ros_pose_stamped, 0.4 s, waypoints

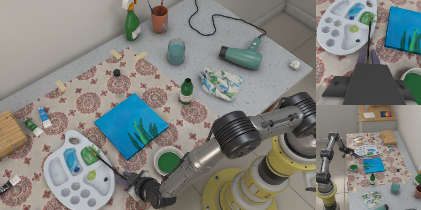R 561 136 23, 59 -38 -71, -54 -84 0, 18. Camera 402 408 937, 7 -53 -85, -99 -11 -1
pose: {position: {x: 0.5613, y: 0.1360, z: 0.0226}, orientation: {x: 0.888, y: -0.259, z: 0.365, w: 0.108}}
gripper: {position: 0.0182}

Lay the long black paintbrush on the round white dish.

pose: {position: {x: 0.5617, y: 0.1365, z: 0.0216}, orientation: {x: 0.887, y: -0.262, z: 0.365, w: 0.109}}
gripper: {position: 0.0132}
